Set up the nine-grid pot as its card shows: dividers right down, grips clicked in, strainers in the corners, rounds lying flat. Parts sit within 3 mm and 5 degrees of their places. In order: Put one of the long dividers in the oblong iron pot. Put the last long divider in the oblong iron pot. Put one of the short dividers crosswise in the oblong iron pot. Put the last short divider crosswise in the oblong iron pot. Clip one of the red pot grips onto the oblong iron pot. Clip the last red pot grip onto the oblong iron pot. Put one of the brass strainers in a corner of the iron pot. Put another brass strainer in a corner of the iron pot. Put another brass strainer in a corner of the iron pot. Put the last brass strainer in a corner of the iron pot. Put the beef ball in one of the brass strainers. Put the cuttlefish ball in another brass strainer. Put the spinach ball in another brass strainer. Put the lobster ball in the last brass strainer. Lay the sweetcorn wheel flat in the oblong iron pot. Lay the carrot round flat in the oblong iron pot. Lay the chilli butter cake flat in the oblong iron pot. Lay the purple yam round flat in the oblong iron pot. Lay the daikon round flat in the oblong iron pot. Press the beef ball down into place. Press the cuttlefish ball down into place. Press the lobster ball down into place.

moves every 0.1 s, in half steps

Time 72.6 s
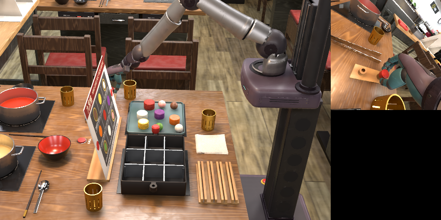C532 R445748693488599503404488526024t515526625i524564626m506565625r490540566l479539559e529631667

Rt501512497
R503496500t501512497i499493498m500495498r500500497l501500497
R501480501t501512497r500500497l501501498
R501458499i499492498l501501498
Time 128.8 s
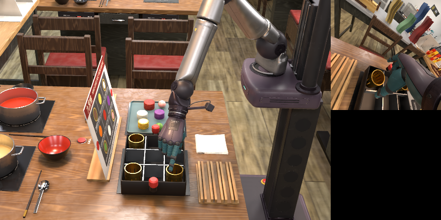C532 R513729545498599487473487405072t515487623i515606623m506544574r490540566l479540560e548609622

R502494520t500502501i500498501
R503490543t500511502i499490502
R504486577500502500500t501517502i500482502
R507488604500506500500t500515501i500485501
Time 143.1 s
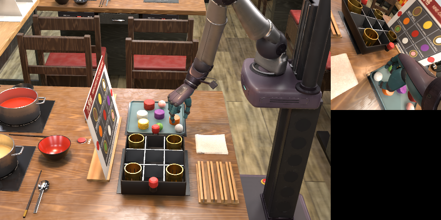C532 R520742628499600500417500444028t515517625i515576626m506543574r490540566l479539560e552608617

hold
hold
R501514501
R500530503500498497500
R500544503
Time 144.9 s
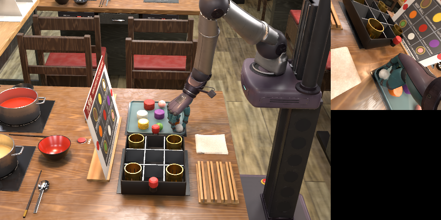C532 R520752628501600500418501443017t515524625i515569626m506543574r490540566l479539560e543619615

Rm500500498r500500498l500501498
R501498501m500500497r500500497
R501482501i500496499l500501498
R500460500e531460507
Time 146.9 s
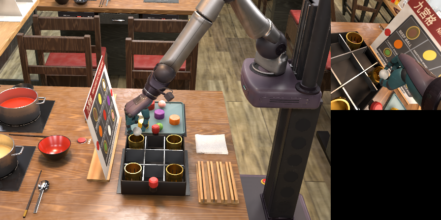C532 R479731589501600500409501458017t515524625i515569626m506544569r490541562l479540556e551607620

hold
hold
hold
R500504500t499503499i500497499
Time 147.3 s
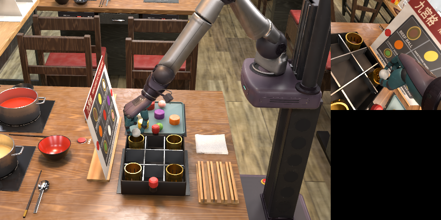C532 R479732589501600500409500458017t515524625i515569626m506544569r490541562l479540556e551608619

R497512497
R497518497t499502499i500498499m500500501r500500501l500500501
R499520499
R501514501t500502500m500500502
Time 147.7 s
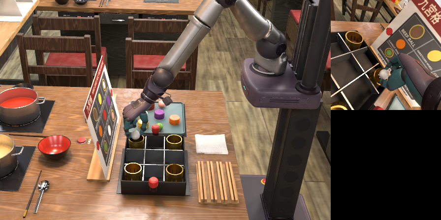C532 R478734588501600500409501458018t514523624i515569625m506543570r491541562l478540556e551610616

hold
Rr500500501l501500501
hold
hold
Rt500501500i500499500
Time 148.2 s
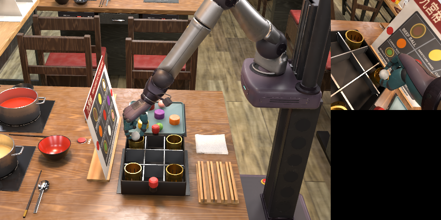C532 R478735588501600500409500458018t514523625i515569625m506543571r491541563l479540557e551610614

Rt500499500i500499500r500500499l499500499
Rt500498500i500502500
Rt500497500i500503500
Rt500498500m500500501r500500501l500500501
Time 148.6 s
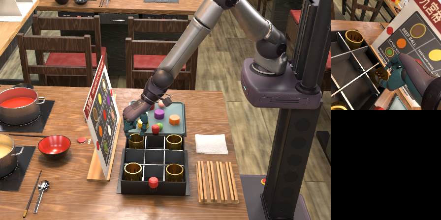C532 R478735588501600500409500458021t514521625i515571625m506543571r491541563l478540556e551610614

Rt501499500m500500502r500500502
R505490506t501500500i500501500m500500502l501500502
R509476516m500500502r500499502l501499502
R523468541t500496500i500504500l500500501
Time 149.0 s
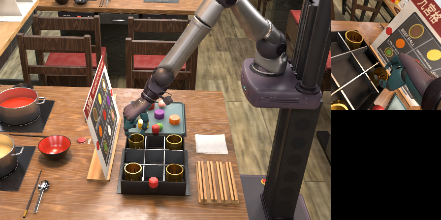C532 R479733589501600500409500459022t515520625i515573625m506543573r491540565l479539559e551609616

R541470573i500504500l500500501e533464513
R557476599e539464505
R567486617501500501500e537470505
R571496624e523476511
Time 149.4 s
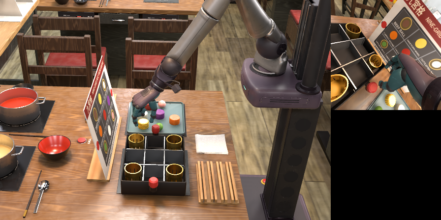C532 R487730605500600500409500458028t514517625i515577625m506543574r491540565l479539559e557604617

R572506629e511486515
R568522621e491502511
R562544611e467524502
R549558585e454542493
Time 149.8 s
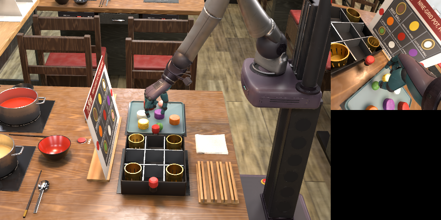C532 R496733622500600500409500458028t514517625i515577625m506543574r491540565l479539559e556603619

R531558556e450548486
R517546528e461542487
hold
R505512506
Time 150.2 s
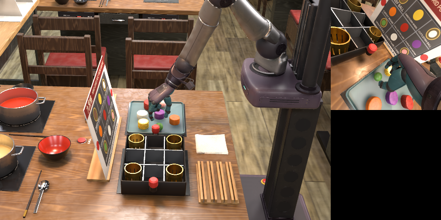C532 R500741629500600500409500458028t514517625i515577625m506543574r491540565l479539559e550610617

hold
hold
R501500501
R501502501
R501514501
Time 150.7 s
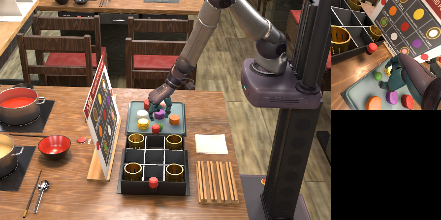C532 R500742629500600501409500459028t514517625i515577625m506543574r491540565l479539559e549610617

R500530503499500499500
R500544503
R500550503
R500544500
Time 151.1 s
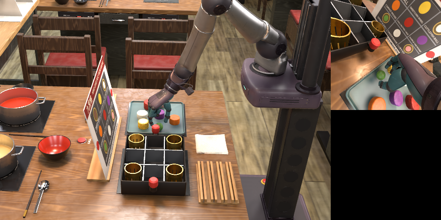C532 R500748629501600500409501459028t514517625i515577625m506543574r491540565l479539559e545616615

R503536500
hold
R501510501
hold
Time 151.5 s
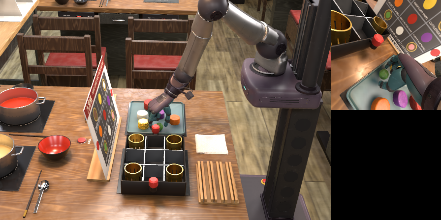C532 R500752629501600500409501459028t514517625i515577625m506543574r491540565l479539559e542620614

R501500501t501507500i500495500
hold
Ri500495500
Rt500505500i500495500
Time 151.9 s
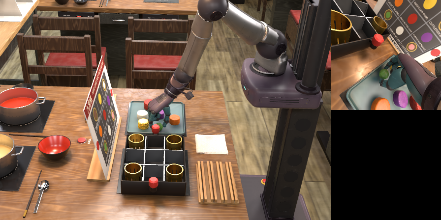C532 R500752629500600500409500459019t515523625i515572625m506543574r491540565l479539559e542620614

Rt500504500i500495500
Rt500504500i500495500
Rt500503499i500497499
Ri500497499m500500498r499501498l500500498
R501496501m500500497
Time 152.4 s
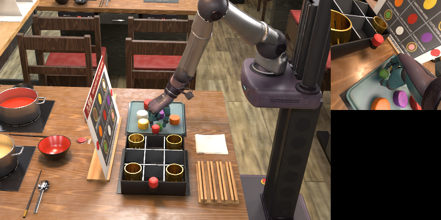C532 R500752629501600500409500459017t515525624i515570625m506543574r490540565l479539559e542620614

R501478501r500500497l500500497
R501456499m500500497r500500498e529462506
R504424486
R507400469
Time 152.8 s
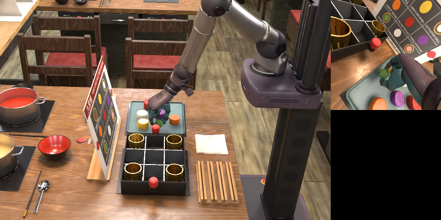C532 R500749629500600500409500459017t515524624i515570625m506543570r490540562l478540556e546615615

R510394442
R515400417
R519424392
R521444374
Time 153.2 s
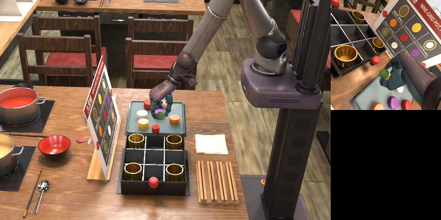C532 R501731617500600500409500459017t515524624i515570625m506543569r490540562l478540556e561600618

R523468364e569482451
R525482360
R525492357
R525496357
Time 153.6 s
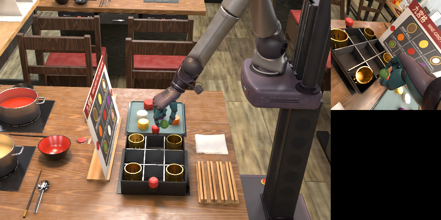C532 R505727594501600500409501459017t515524624i515570625m506543569r490540562l478540556e572599610

R525498357
R525498357
R525500357
R523502358
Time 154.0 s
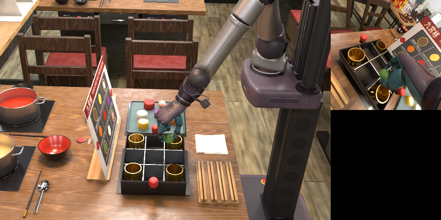C532 R509727571501600500409501459017t515524624i515570625m506543569r490540562l478540556e579602600

R523506364
R521512374
R518520400
R514522431
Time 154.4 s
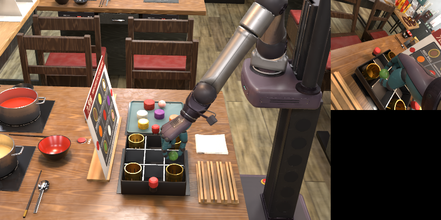C532 R512729550501600500409501459017t515524624i515570625m506543569r490540562l478540556e584608590

R509518462
R504508483499500501500
hold
hold
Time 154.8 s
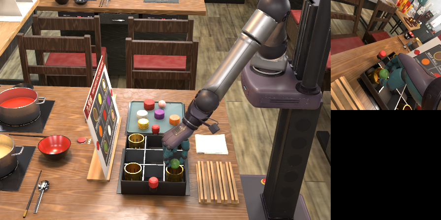C532 R513732545500600500409500459017t515524624i515570625m506543569r490540562l478540556e586611587

hold
R501506501
R500512500
R500518500t500502500m500500501
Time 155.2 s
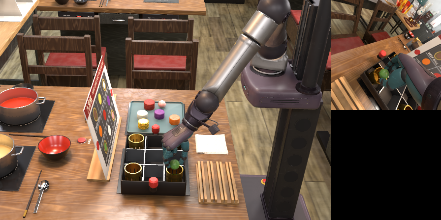C532 R513733545500600500409500459017t515524624i515570625m506543569r490540562l478540556e586612586

R500518500i501498500
R501512501r500500501l501500501
Ri500499500m500500501
Rt500502500
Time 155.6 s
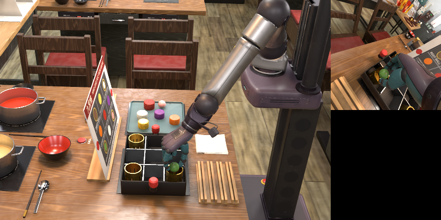C532 R513735545500600500409500459017t515524625i515570625m506543570r490540563l479540557e585613585

Rm500500501r500500501
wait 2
Rt500501500i500499500
Rt500499500i500499500
Rt500498500i500502500
Rt500497500i500503500
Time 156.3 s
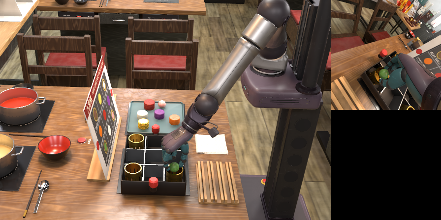C532 R513735545500600500409500459018t515523625i515571626m506543571r490540564l479539557e585614585

Rt500496500
Rt500498500i500501500m500500502r500500501l500500501
Rr500500502l500500502
Rm500500502
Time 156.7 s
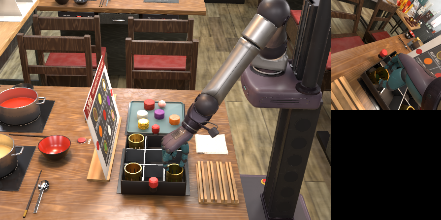C532 R513735545500600500409500459022t515521625i515574626m506543572r490540564l479539558e585614585

R501492507
R500480518i500499500m500500501
R499472544
R497470572
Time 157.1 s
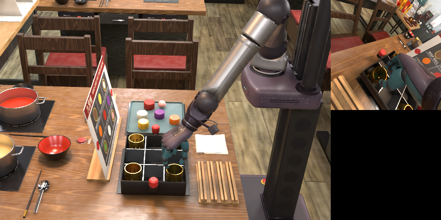C532 R513733547500600500409500459022t515521625i515573626m506543574r490540566l479539559e585611587

R496478589500508500500t500496500i500504500
R496484589500520500500
R497490586500532500500
R496494589500540500500
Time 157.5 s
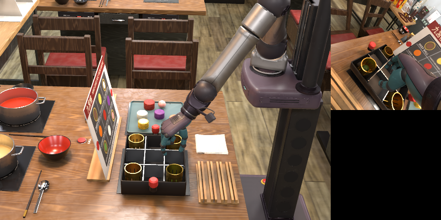C532 R512730561500600500406500466027t515517625i515577626m506543574r490540566l479539559e587607590

R494496604500542500500
R493498621500542500500
R492498636500542500500
R492498644501542501500
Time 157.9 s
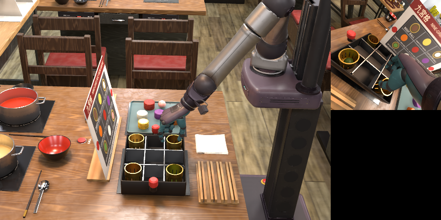C532 R510730579500600499401500489028t515517625i515577626m506543574r490540566l479539559e589607590

R492498647503540500500
R492498647503540500500
R492498647500540500500
R493500648500540500500
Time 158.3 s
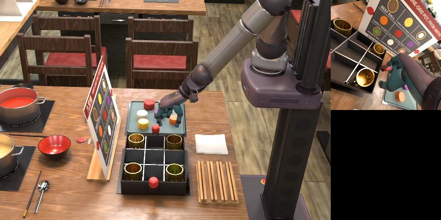C532 R508730602500600500401500512028t515517625i515577626m506543574r490540566l479539559e586606592

R493500648500540500500
R492500647500540500500e451502520
R493498646500540500500e446504524
R493498646500540500500e440504529
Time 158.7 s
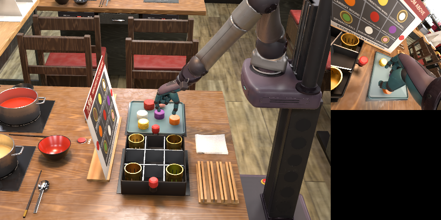C532 R507730623500600500405500531028t515517625i515577626m506543574r490540566l479539559e578606596

R493498643501540501500e436504536
R494500637503540500500e436506539
R494502626503542500500e441510534
R496504606500544500500e450514526
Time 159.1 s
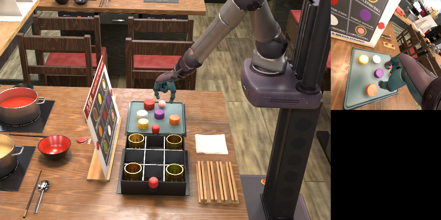C532 R505730648500600500416500554028t515517625i515577626m506543574r490540566l479539559e567606602

R496508592500542500500
R497512586500534500500
R495522588501522501500
R496540592
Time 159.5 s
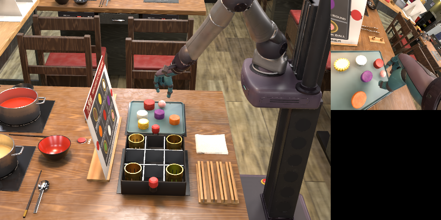C532 R503732662500600500428500570028t515517625i515577626m506543574r490540566l479539559e559609606

R497550581500506500500
R498554558
R500544533
R502526514
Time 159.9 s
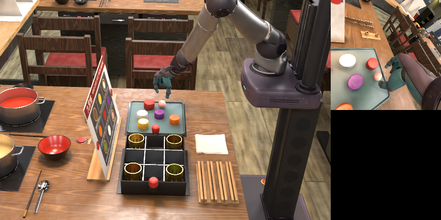C532 R503740673500600500430500571028t515517625i515577626m506543574r490540566l479539559e548616611

hold
hold
hold
R503516503
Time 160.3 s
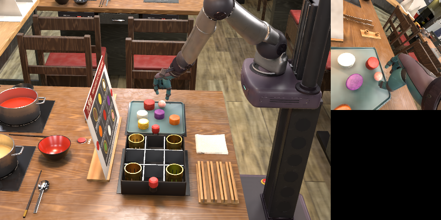C532 R503741673500600500430500571028t515517625i515577626m506543574r490540566l479539559e546617611

R501532504
R501546504
R501550504
R503546503
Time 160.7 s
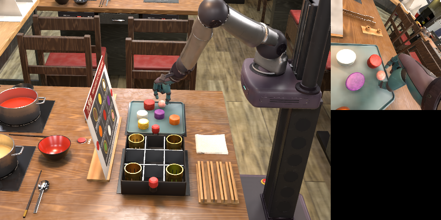C532 R503749674500600500430500571028t515517625i515577626m506543574r490540566l479539559e542624609

R501538501
hold
hold
hold
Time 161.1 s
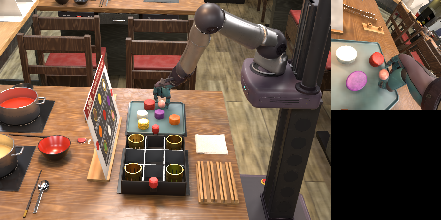C532 R503752674500600500430500571028t515517625i515577626m506543574r490540566l479539559e540629608

Rt500507500i500495500
hold
Rt500507500i500494500
Rt500506500i500494500
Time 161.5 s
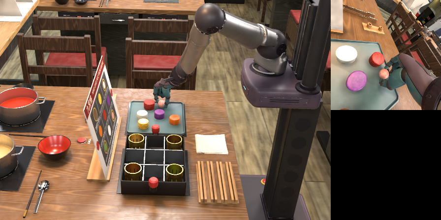C532 R502752674500600500430500571018t515524625i515572626m506543574r490540566l479539559e540629608

Rt500506500i500494500
Rt500501500i500498500
Rt500504499i500496499m500500499r500500499l500500499
Rm500500498r500500498l500500498
R503498500t500507499i500493499m500500497r500500497
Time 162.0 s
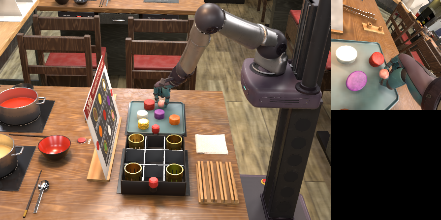C532 R502752674500600500430500571016t515525625i515570626m506543573r490540565l478539558e540629608

R503480500l500500498
R503458497
R504426486i501494499m500501498r500501499
R506406468
